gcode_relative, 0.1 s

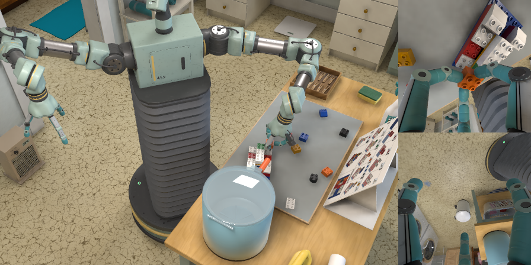R 321 -477 340, 0 0 -100, 0 100 0, 142, tips 0 -82 147, 71 41 147, -71 41 147. L 406 335 88, -8 -18 -98, 58 -81 10, 25, tips 0 26 133, 9 -6 132, -20 -14 133. Base. Camera 1474 -262 1426, -66 18 -73, 28 96 -1

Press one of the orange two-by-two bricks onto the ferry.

T2 G91 G1 X0.0 Y0.0 Z0.0 A0.0 B0.0 C0.0 S10.2
